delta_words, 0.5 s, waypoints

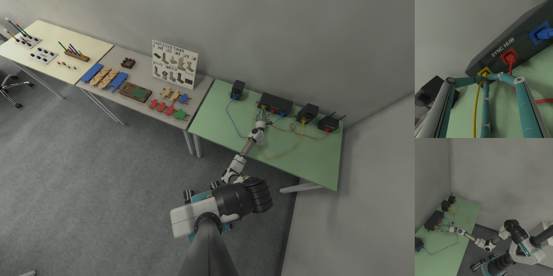R 454 1055 716, 26 12 96, 28 94 -19, 7, tips 0 -3 198, 12 8 199, -6 11 199. Base. Camera 1100, 0 92 40, 100 0 0

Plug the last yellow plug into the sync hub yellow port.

R right 2 down 2 near 4 tipaway 0 close 2t500508498i497499499m514481492 B500499500
